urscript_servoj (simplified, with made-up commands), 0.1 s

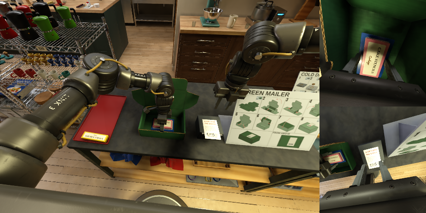R joints 113 29 -117 105 -70 15 -16, 521 -230 221, 0 0 -100, 0 -100 0, 35. L joints 86 -1 -114 76 -65 2 77, 527 30 30, 0 0 -100, 100 -2 0, 68. Torso joints 765. Base. Camera 127 7 656, 64 6 -77, 10 -100 0
right: servoj([1.9731, 0.5087, -2.0388, 1.8376, -1.2254, 0.2666, -0.2750])
right: rq_move(173)
left: servoj([1.5036, -0.0102, -1.9968, 1.3245, -1.1430, 0.0366, 1.3402])
left: rq_move(96)
set_torso([0.765])
set_base([0.000, 0.000, 0.0000])

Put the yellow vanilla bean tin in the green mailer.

right: servoj([1.9729, 0.5095, -2.0384, 1.8411, -1.2250, 0.2645, -0.2725])
left: servoj([1.5965, 0.0184, -1.9640, 1.4182, -1.1858, 0.0839, 1.3944])
